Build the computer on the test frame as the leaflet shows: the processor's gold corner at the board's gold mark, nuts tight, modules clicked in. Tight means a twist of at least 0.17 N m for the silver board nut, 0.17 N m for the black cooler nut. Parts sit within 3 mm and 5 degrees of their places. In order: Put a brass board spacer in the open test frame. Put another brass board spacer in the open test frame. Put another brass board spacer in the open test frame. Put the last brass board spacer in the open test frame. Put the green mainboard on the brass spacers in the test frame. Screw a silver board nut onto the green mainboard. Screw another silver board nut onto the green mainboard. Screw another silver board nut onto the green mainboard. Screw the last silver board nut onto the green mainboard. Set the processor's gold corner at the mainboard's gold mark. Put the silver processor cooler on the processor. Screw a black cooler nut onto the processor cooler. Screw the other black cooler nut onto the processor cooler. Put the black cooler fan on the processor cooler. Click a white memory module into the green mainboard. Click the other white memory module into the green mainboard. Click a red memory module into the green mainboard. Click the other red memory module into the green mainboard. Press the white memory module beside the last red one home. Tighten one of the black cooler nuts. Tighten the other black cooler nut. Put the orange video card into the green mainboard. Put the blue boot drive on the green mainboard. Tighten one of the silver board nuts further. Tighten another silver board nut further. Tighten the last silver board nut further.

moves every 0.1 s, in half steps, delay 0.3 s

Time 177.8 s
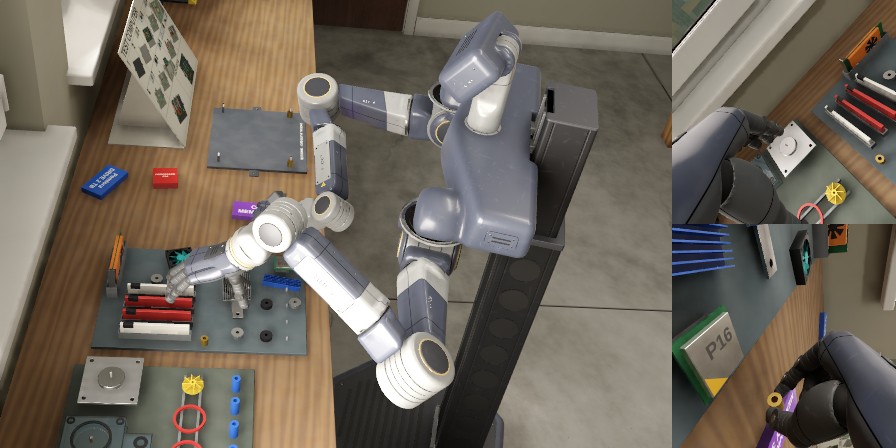C542 R499815596488576564402500482003t515533624i516558625m507544567r490541560l478540554e524756646 L479765492500600500598500480096t515512623i521394624m504394625r487393622l472396602e562749446

R479438548467500493500e556492595
R475446556467500493500i500497499e564504592
R473458564467500493500e571516585
R471468568467502493500e572526572
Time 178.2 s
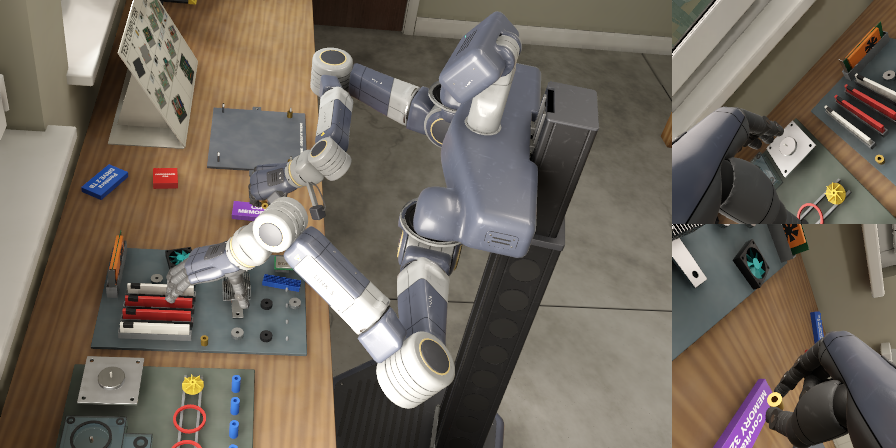C542 R496800602493590543402501482003t515533624i516558625m507544567r490541560l478540554e534752666 L479765492500600500598500480096t515512623i521394624m504394625r487393622l472396602e562748446

R467476570467502493500e573534562
R465484574468500495500
R466490576468500495500
R466492576466500496500
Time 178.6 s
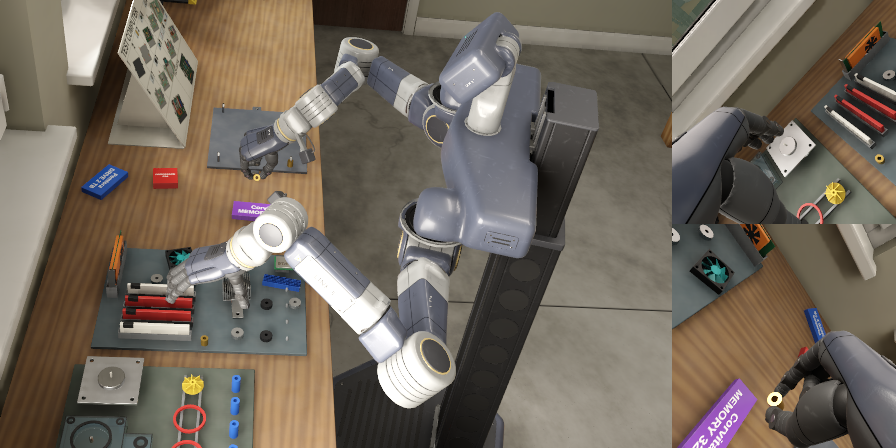C542 R489791615498598518402502483003t515533624i516558625m507544567r490541560l478540554e550756683 L479765492500600500598500480096t515512623i521394624m504394625r487393622l472396602e563748446

R465496574466500496500
R467500573467502493500
R467502573467502493500
R465506574468500495500
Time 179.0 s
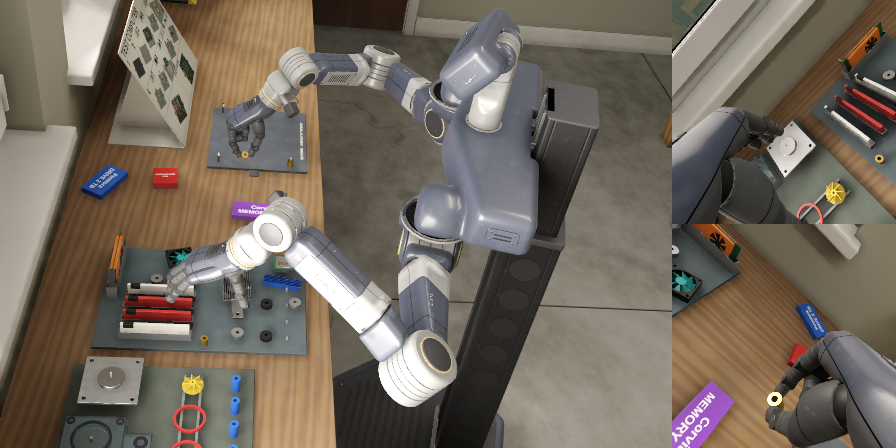C542 R481789631502600492402501482003t515533624i516558625m507544567r490541560l478540554e562767689 L479765492500600500598500480096t515512623i521394624m504394625r487393622l472396602e563748446

R467512573468500495500e497520495
R469518572469500494500
R468526567469500494500
R471540561467500493500i501496499
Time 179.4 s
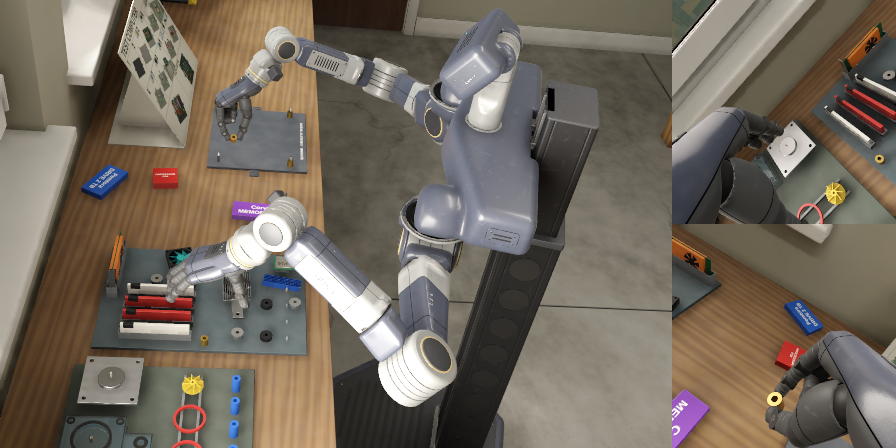C542 R473790646507594467402501483003t515533624i516558625m507544567r490541560l478540554e564773688 L479765492500600500598500480096t515512623i521394624m504394625r487393622l472396602e563748446

R478556551467502493500
R485566539469502494500t500505498i501495498
R492564524475500495500t500506498i500494498m500500499r500501499l500500499
R498556511482500498500t501507498i501493498m500501498r500501498l500501498
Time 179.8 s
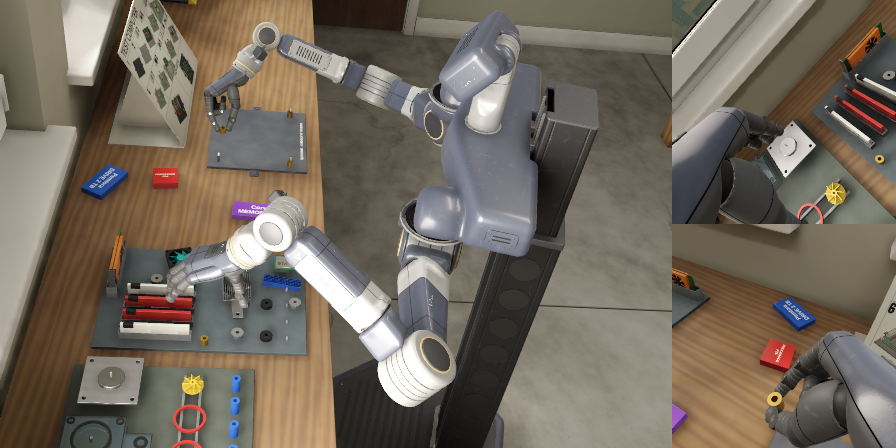C542 R466797660512582444402502482003t515533624i516558625m507544567r490541560l478540554e559777684 L479765492500600500598500480096t515512623i521394624m504394625r487393622l472396602e562748446

R501532502t501508498i501493498m500500497
Rt501507498i501494498m500500497r500501498l500501498
R503498501t500504499i500497499m500500499
Rt500503499m500500501r500500501l501500501
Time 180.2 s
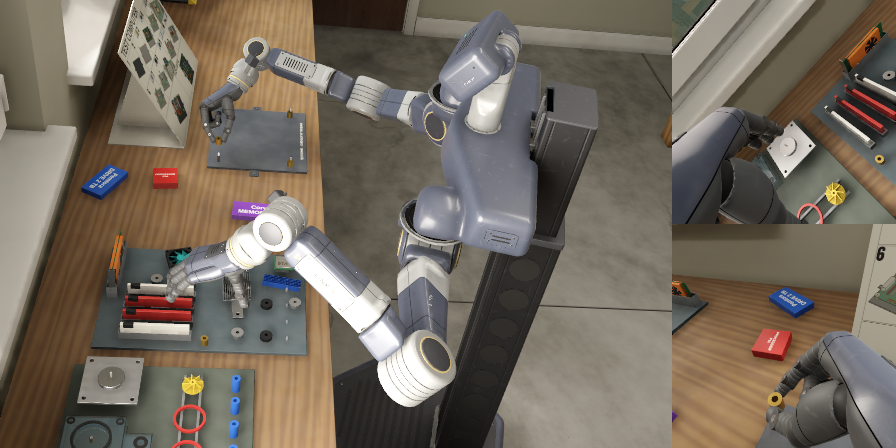C542 R464810663514571431402502482003t515533624i516558625m507544566r490542558l478541553e555781679 L479765492500600500598500480096t515512623i521394624m504394625r487393622l472396602e563748446

Rm500500503l501499502
R503502501499500498500r500499502
R503506501t501503499
R502508499
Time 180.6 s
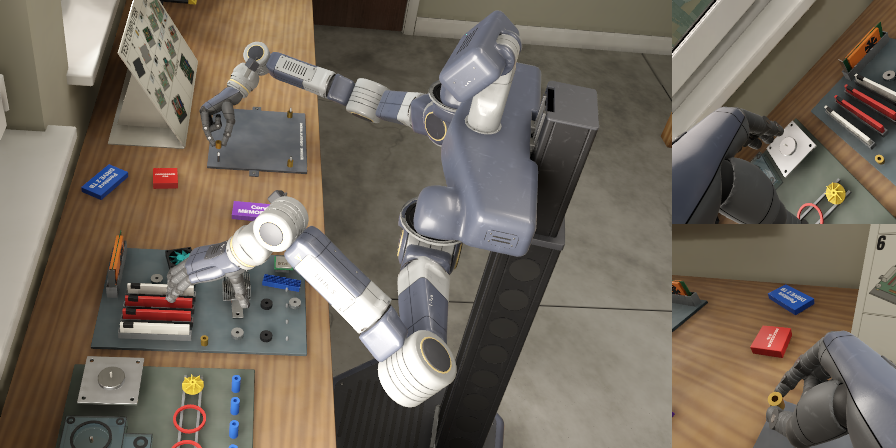C542 R464811663514571431402502482003t515533624i516558625m507544565r490542558l478541552e555782679 L479765492500600500598500480096t515512623i521394624m504394625r487393622l472396602e562748446

R502510499
R503510501
R503510501
R503510501
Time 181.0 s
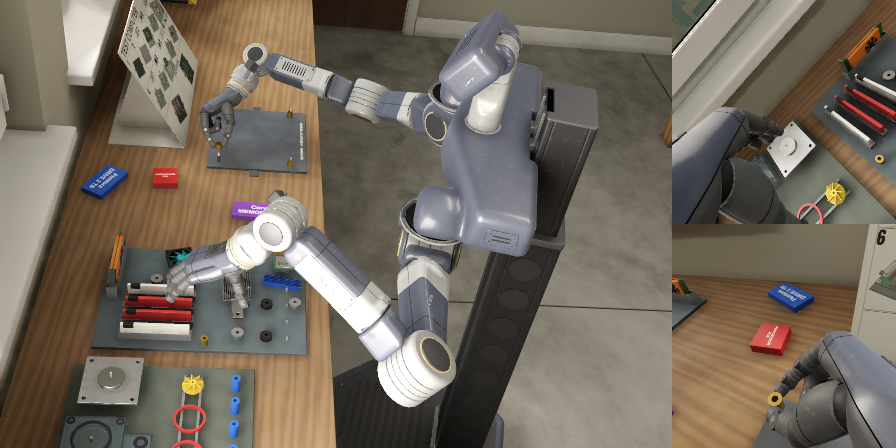C542 R464812663514570430402502482003t515533624i516558625m507544567r490542559l479540554e555782679 L479765492500600500598500480096t515512623i521394624m504394625r487393622l472396602e562748446

R502510499
R502510499
R504510499
R503510501
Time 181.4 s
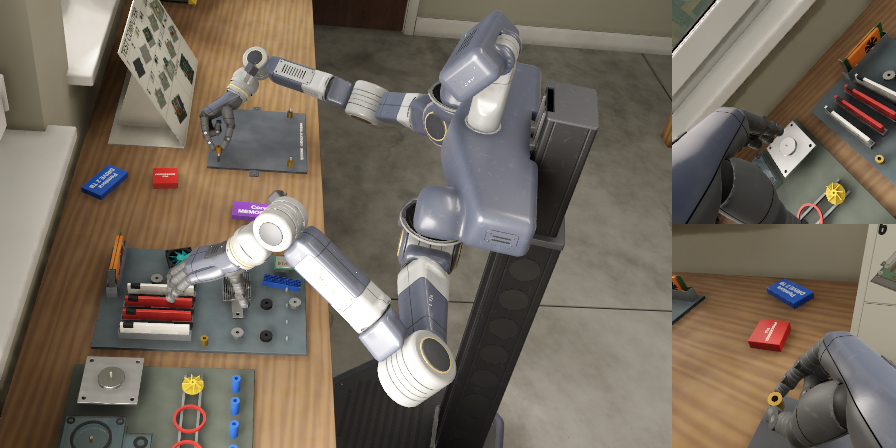C542 R465815663514570430402502482003t515533624i516558625m507544567r490542559l479540554e555783678 L479765492500600500598500480096t515512623i521394624m504394625r487393622l472396602e562748446

R503510501
R502508499
R502508499e498496501
R502510499
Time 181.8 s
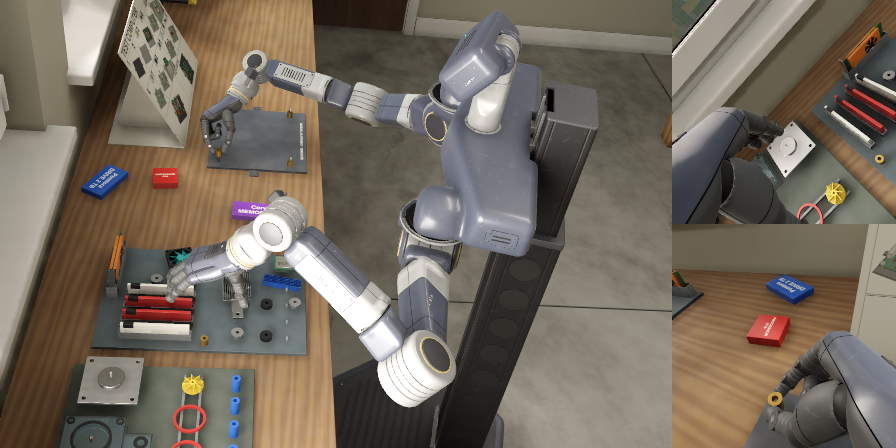C542 R465817663514570430402502482003t516533624i516558625m507544567r490542559l479540554e554784678 L479765492500600500598500480096t515512623i521394624m504394625r487393622l472396602e562748446

R503510501
R503510501
R503508501
R502506499
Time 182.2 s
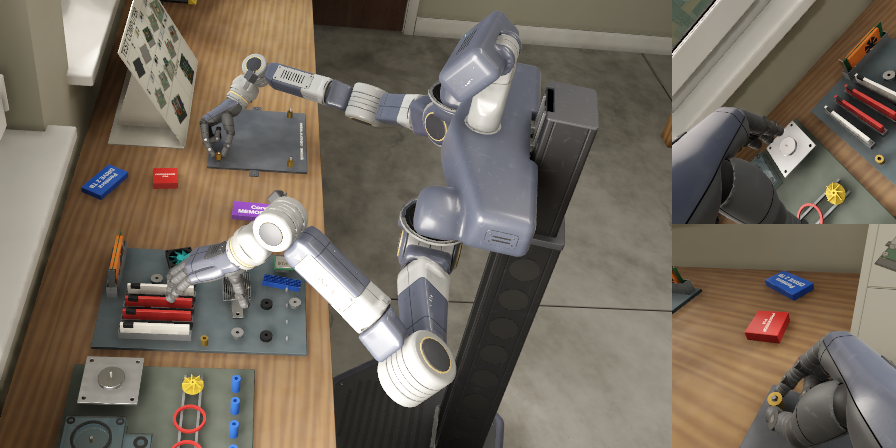C542 R465820663514570430402502482003t516533624i516558625m507544567r490542559l479540554e554784678 L479765492500600500598500480096t515512623i521394624m504394625r487393622l472396602e562748446

hold
R503500501
R503500501
hold
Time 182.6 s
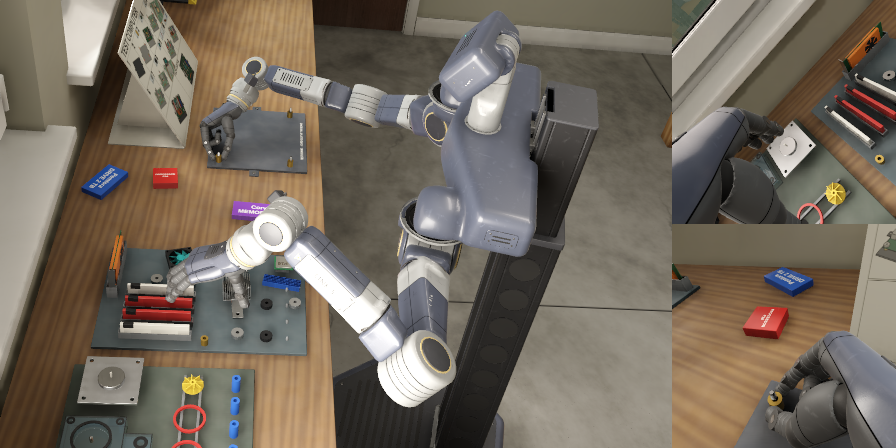C542 R465822663514570430402502482003t516533624i516558625m507544567r490542559l479540554e554784677 L479765492500600500598500480096t515512623i521394624m504394625r487393622l472396602e562748446

hold
hold
R502500499
Rt499504499m500500501r500500501l500500501
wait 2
Rt500502500i501498500
R502498499t500501500i500499500
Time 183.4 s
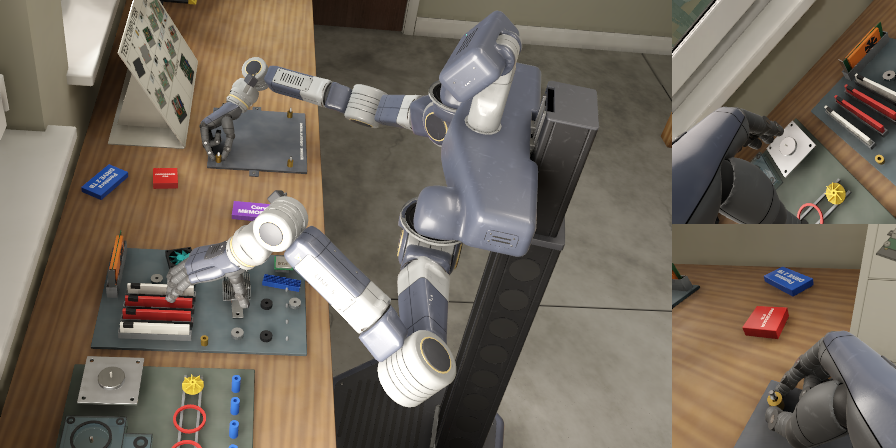C542 R465822663514570430402502482003t515533624i516558625m507544568r490542560l479540555e554784677 L479765492500600500598500480096t515512623i521394624m504394625r487393622l472396602e562748446

Rt501499500i500501500m500500499r500500499l500500499
R503496501t500497500i499503500
Rt500496500i499504500
Rt500494500i499507500m500500501r500500501l500500501
Rt500497500i500507500m500500502r500499503
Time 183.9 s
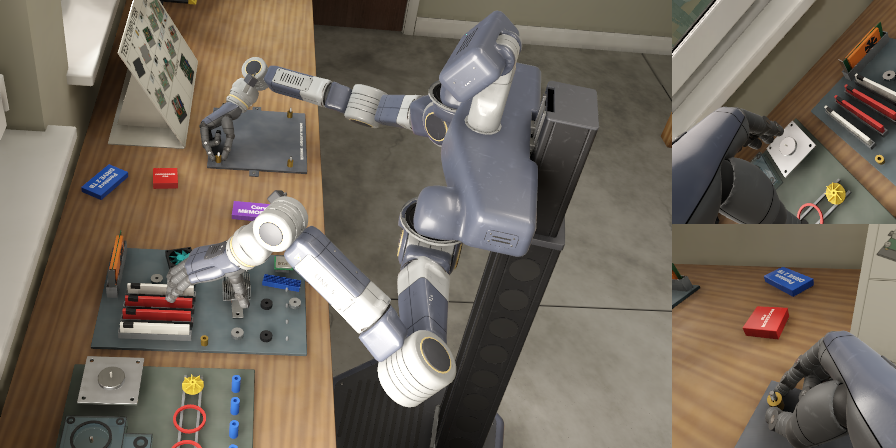C542 R465822663514570430402502482005t516532624i516559625m507544567r490542560l478540554e554784677 L479765492500600500598500480096t515512623i521394624m504394625r487393622l472396602e562748446

Rt500498500i500505500m499501504r500499505l500500503
R503494498t500498500i500504500r500499505
R502468496m500500502r500499503
R502438492504496502500m500500502r500500502l500500502
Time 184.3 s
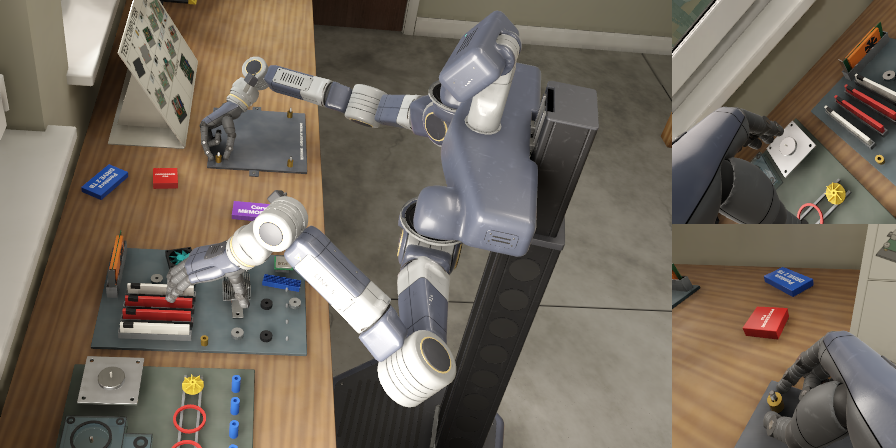C542 R465821663514570430402502482013t515527624i515566625m507544568r490541561l478540555e554784677 L479765492500600500598500480096t515512623i521394624m504394625r487393622l472396602e562748446

R504422471509492506500m500500502l501499503
R505422443512490507500e510484515
R506440419512488507500m500500502e506492508
R508460403512488507500m500499501e502502499
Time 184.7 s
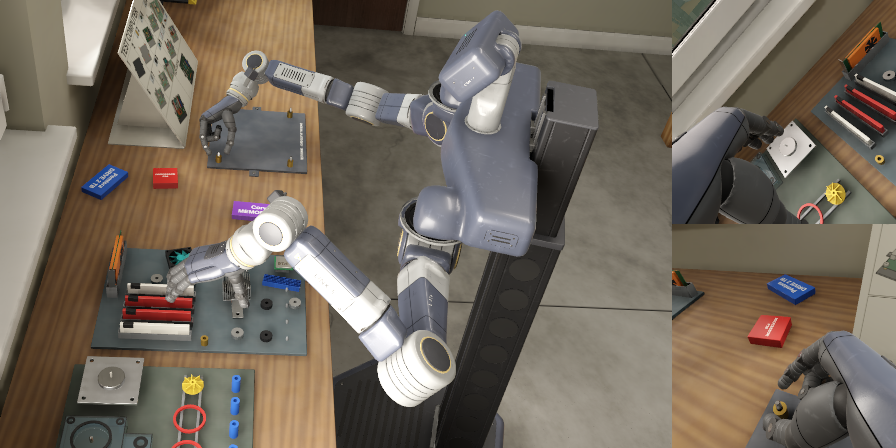C542 R465812662515572432402502480017t515525624i515569625m506545571r491540565l478540558e556782680 L479765492500600500598500480096t515512623i521394624m504394625r487393622l472396602e562748446

R509480395512488507500m500499501e497510492
R508492393513488508500m500499501e491508489
R507498392513488508500e484506487
R507496392511488509500e479502483
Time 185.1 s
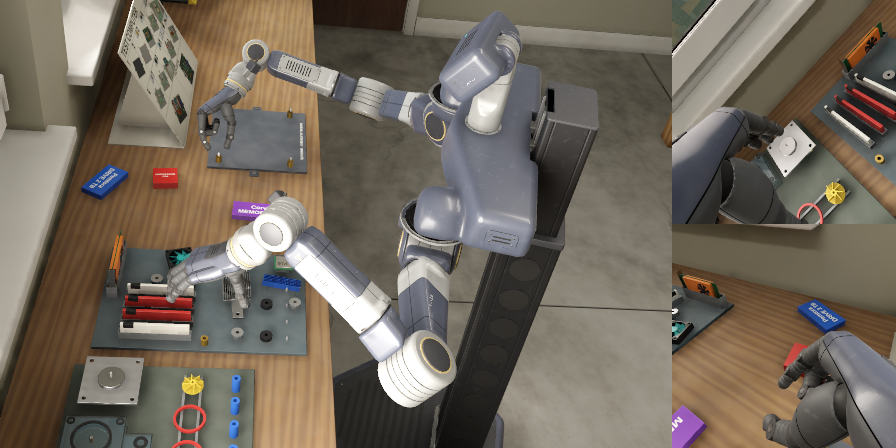C542 R466801643516579441404499472017t515525624i515569625m506544573r491540566l479539560e557782680 L479765492500600500598500480096t515512623i521394624m504394625r487393622l472396602e562748446

R508496393511488509500e473496482
R508498393513490508500
R508498393512490507500
R508496393512488507500
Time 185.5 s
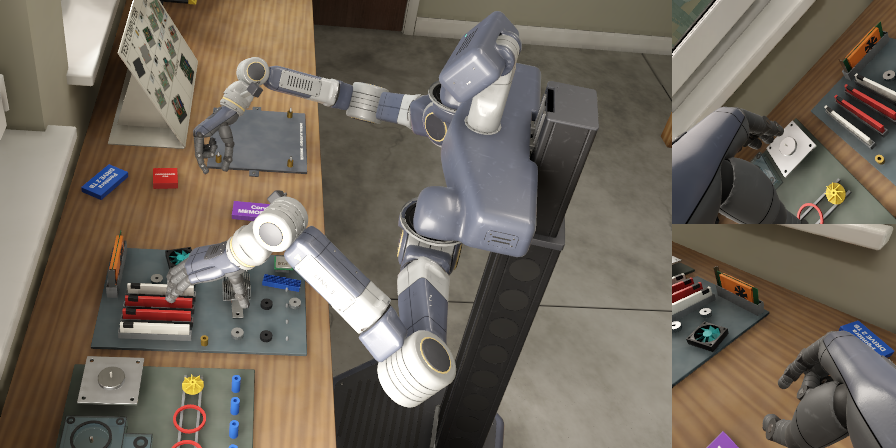C542 R467801619516586451407496462016t515525624i515569625m506543574r491540566l479539560e552782677 L479765492500600500598500480096t515512623i521394624m504394625r487393622l472396602e562748446

R508498393513488508500e454478463
R508498393513488508500e452472460
R509498395513488508500
R509498395513490508500
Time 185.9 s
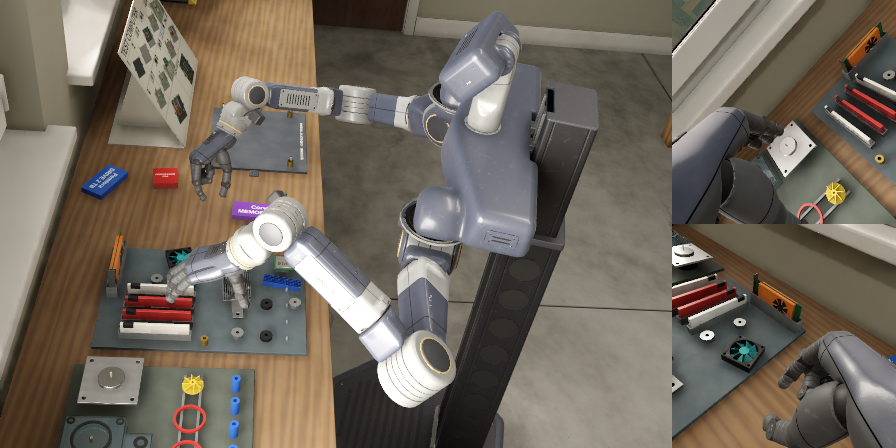C542 R468801595515591461411495454016t515525624i515569625m506543574r491540566l479539560e543779670 L479765492500600500598500480096t515512623i521394624m504394625r487393622l472396602e562748446

R509496395513490508500
R509498395511488509500e453470430
R508498393511488509500e458466427
R509498395513490508500
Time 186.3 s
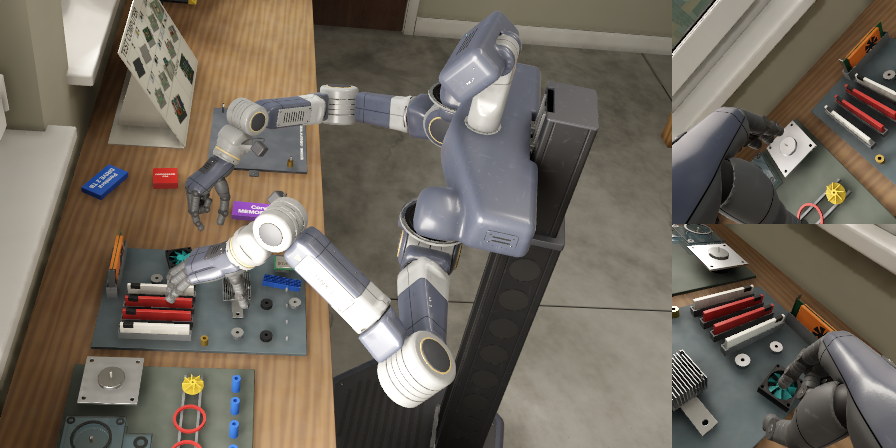C542 R470801572513595472416495446016t515525624i515569625m506543574r491540566l479539560e532773657 L479765492500600500598500480096t515512623i521394624m504394625r487393622l472396602e562748446

R509498395513490508500
R509498395513488508500
R509498395513488508500e483472396
R509502395511488509500e492472395
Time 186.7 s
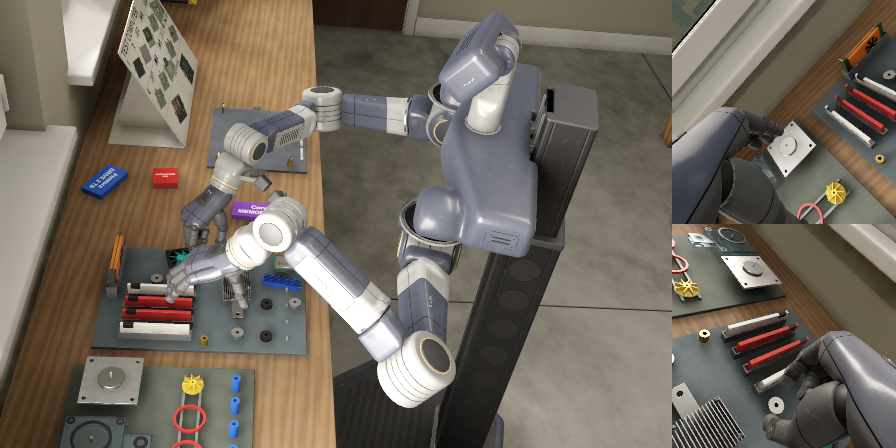C542 R471801548509598483422496438016t515525624i515569625m506543574r491540566l479539560e523766638 L479765492500600500598500480096t515512623i521394624m504394625r487393622l472396602e562748446

R509516402511490509500e502484395
R508536415510490508500e510494404
R505550446509492506500e514510435
R503552479506494506500
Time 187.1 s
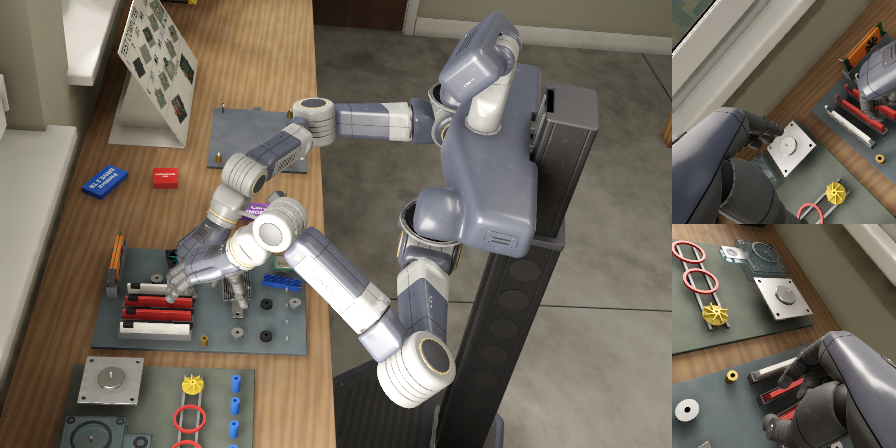C542 R472802524504600493428498431016t515525624i515569625m506543574r491540566l479539560e521761615 L479765492500600500598500480096t515512623i521394624m504394625r487393622l472396602e562748446

R501534497
R502510503
hold
hold
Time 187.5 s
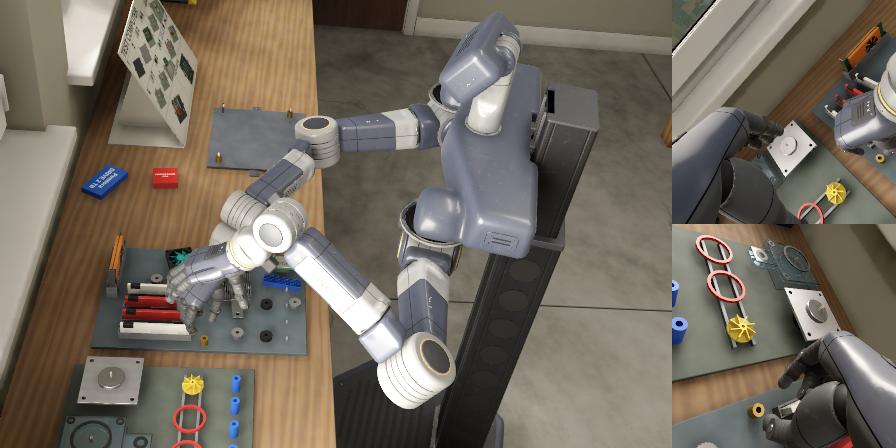C542 R473812514501600500432501427016t515525624i515569625m506543574r491540566l479539560e524764605 L479765492500600500598500480096t515512623i521394624m504394625r487393622l472396602e562748446

R503498501
hold
hold
hold
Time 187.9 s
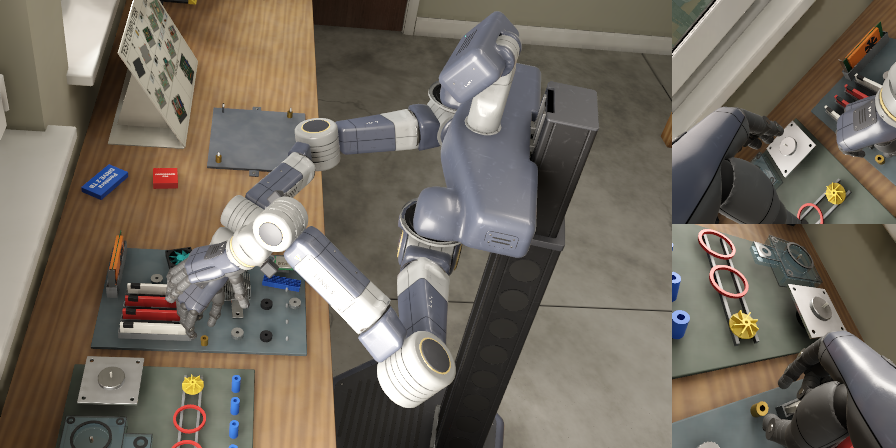C542 R473813514500600500432500427016t515525624i515569625m506543574r491540566l479539560e523764605 L479765492500600500598500480096t515512623i521394624m504394625r487393622l472396602e562748446

hold
R504508502
R505520504
R505526504
R504528502
R503524501
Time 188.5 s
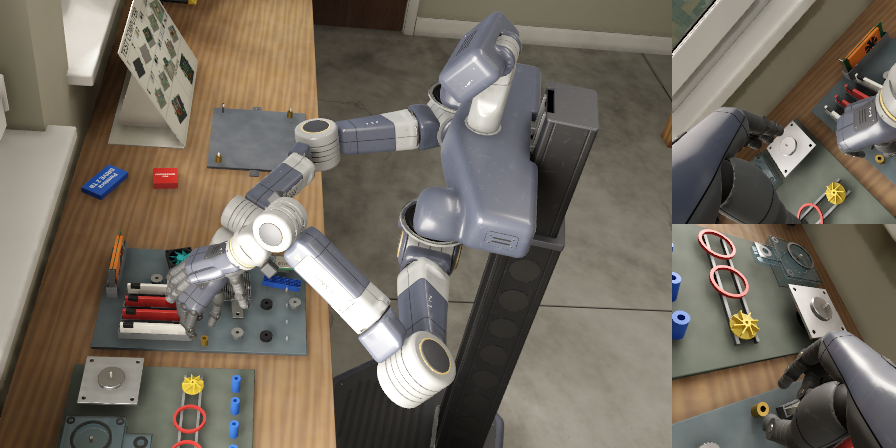C542 R473814514500600500432500427016t515525624i515569625m506543574r491540566l479539560e524765606 L479765492500600500598500480096t515512623i521394624m504394625r487393622l472396602e562748446

R503520501
hold
hold
hold
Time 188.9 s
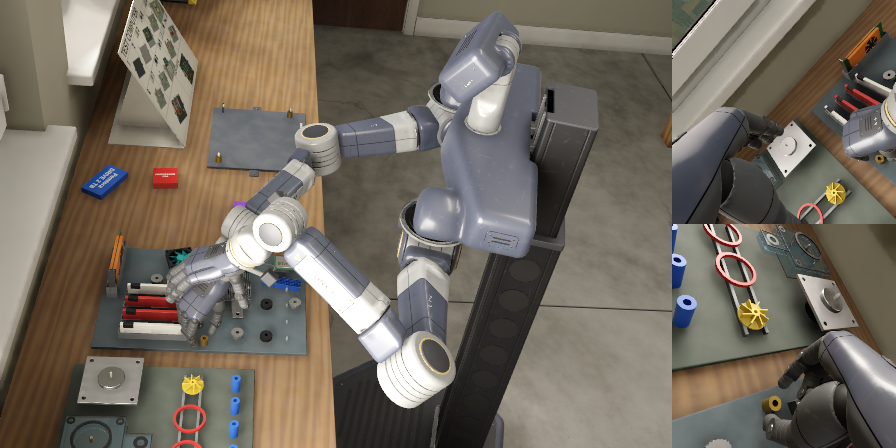C542 R473820514500600500432500427016t515525624i515569625m506543574r491540566l479539560e524768605 L479765492500600500598500480096t515512623i521394624m504394625r487393622l472396602e562748446

hold
Rt500503501i500496500
Ri500495500
Rt500504500i500495500
Rt500506500i500494500
Ri500495500
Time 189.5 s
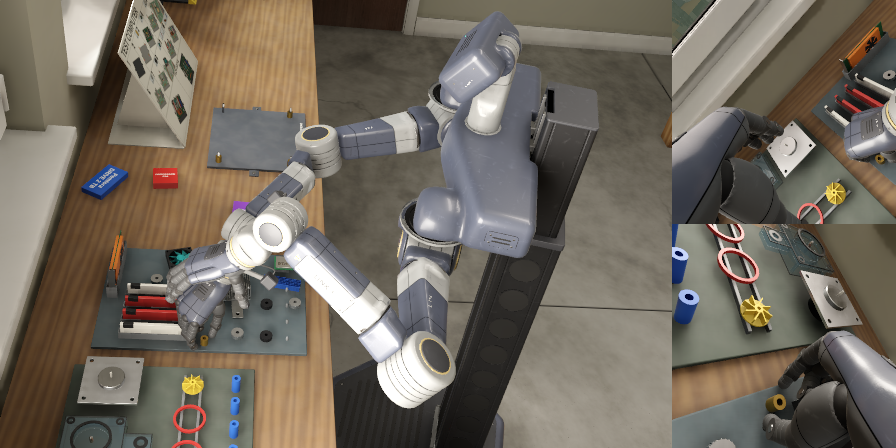C542 R473821515500600500432500427015t515526624i515568626m506543574r491540566l479539560e524768605 L479765492500600500598500480096t515512623i521394624m504394625r487393622l472396602e562748446

Rt500504500i501494500
Rt500505500i501494500
Rt500505500i501494500
Rt500502499i500497499
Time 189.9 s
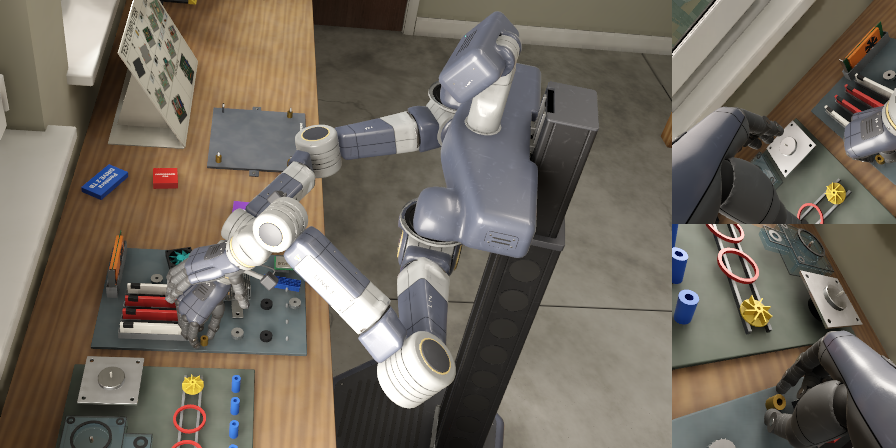C542 R473821515500600500432500427006t515531625i515561626m506543574r491540566l479539560e524768605 L479765492500600500598500480096t515512623i521394624m504394625r487393622l472396602e562748446

Rt501506497i501494497m500500499r500500499l500500499
Rt501511496i502490496m500500497r500500497l500500497
Rt501512496i502489496
Rm500500497r499500497
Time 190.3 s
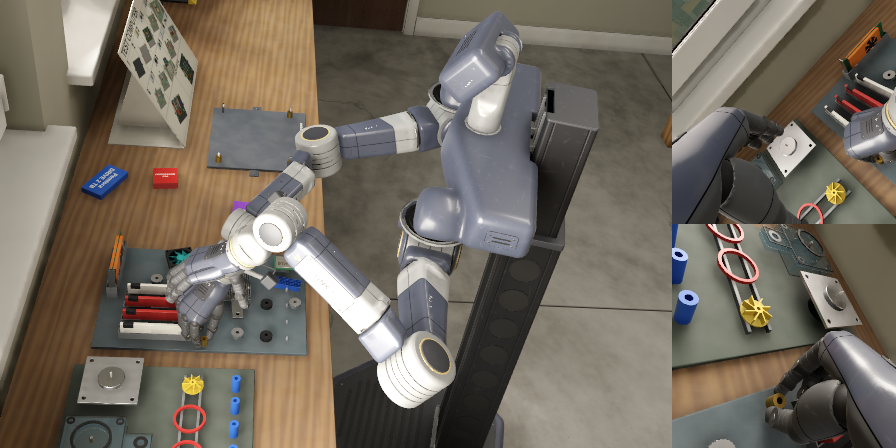C542 R473821514500600500432500427003t515532625i516558626m506543574r491540566l479539560e524768605 L479765492500600500598500480096t515512623i521394624m504394625r487393622l472396602e562748446

Rm500500497r499500497l501501498
Rm500500497l501501498
Rm500500497r500500497l501501498
Rm500500497r500501497l500500498
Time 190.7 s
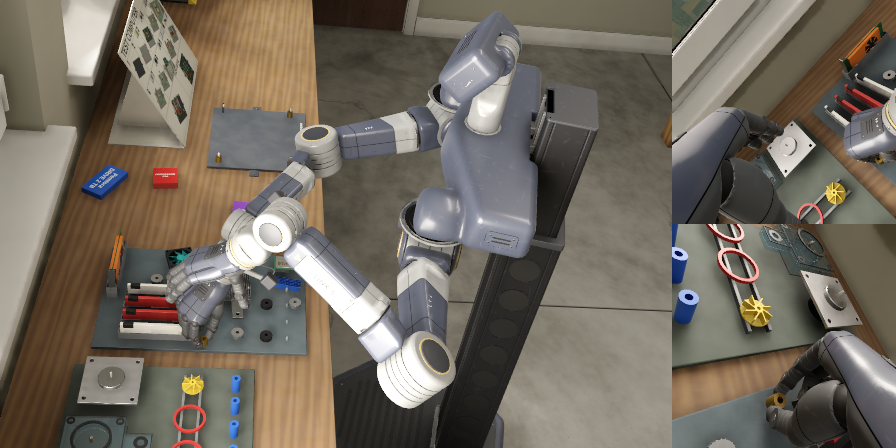C542 R473821515500600500432500427002t515534624i517558625m506543571r490540563l479539557e524768605 L479765492500600500598500480096t515512623i521394624m504394625r487393622l472396602e562748446

R502494503
R502468506500504500500m500500497r500501497l500500498
R502438513500508500500
R502424535500512500500t502511497m500500497r500501498l500501498e487462531
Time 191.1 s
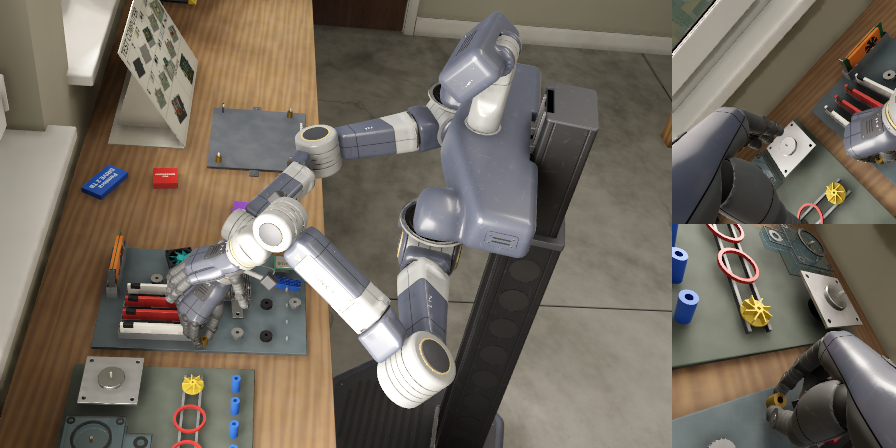C542 R473821515500600500432500427002t515534624i517558625m506544567r490541559l479540554e524768606 L479765492500600500598500480096t515512623i521394624m504394625r487393622l472396602e562748446

R501426562500516500500e485460556
R499446588500516500500e487474574
R497466600500516500500m500501499r500501499l500501499e494490584
R496484606502518499500e502500590
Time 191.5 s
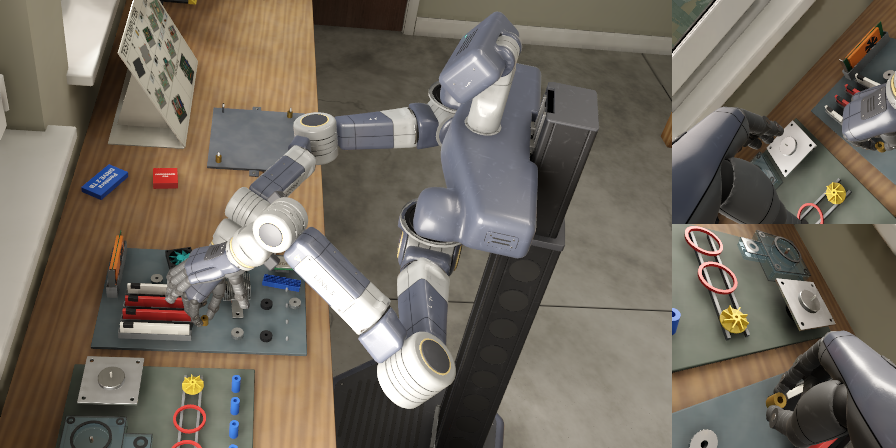C542 R473806522500600499426500433002t515534624i517558625m507544564r490542557l478541552e522761614 L479765492500600500598500480096t515512623i521394624m504394625r487393622l472396602e562748446

R496494609502518499500e507504587
R497500608502518499500e513508585
R497500608500516500500e518508582
R497498608500516500500e524502583
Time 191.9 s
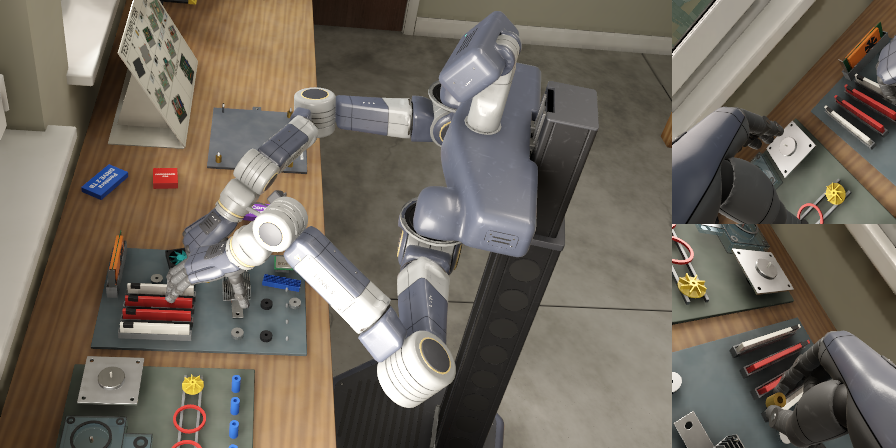C542 R472801545500600500417500444002t516534624i517558625m507545563r490543556l478542551e522760634 L479765492500600500598500480096t515512623i521394624m504394625r487393622l472396602e562748446

R497498608500518500500e529502579
R495498607502518499500e533504574
R495500607502518499500e537506569
R497500608500518500500e540510563
